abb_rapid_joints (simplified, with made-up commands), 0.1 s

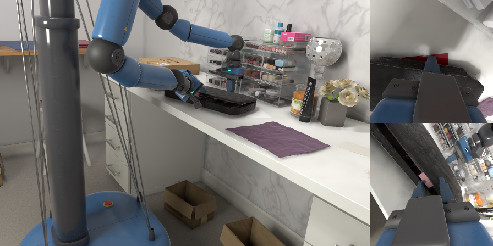R joints -22 -30 107 32 -12 -94, 400 -58 810, 80 45 -39, 54 -28 79, 40. L joints -21 42 37 0 -80 37, 622 9 777, 0 0 -100, 28 -96 0, 0. Torso joints 672. Base. Camera -350 -1116 1126, 52 79 -32, 85 -53 6
T_ROB_R: MoveAbsJ [-22.3,-30.2,107.4,32.4,-12.0,-93.8], v10, fine, tool0;
T_ROB_R: g_MoveTo 40.1;
T_ROB_L: MoveAbsJ [-20.9,42.5,37.5,0.1,-79.7,36.9], v10, fine, tool0;
T_ROB_L: g_MoveTo 0.0;
Set_torso [671.7];
Set_base [0.0,0.0,0.0];

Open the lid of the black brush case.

T_ROB_R: MoveAbsJ [-23.2,-29.8,109.2,22.4,-13.9,-84.9], v400, fine, tool0;
T_ROB_R: g_MoveTo 30.4;
T_ROB_L: MoveAbsJ [-21.0,42.4,37.7,0.2,-80.0,37.0], v20, fine, tool0;
T_ROB_L: g_MoveTo 4.1;
Set_base [0.0,-0.1,0.0];
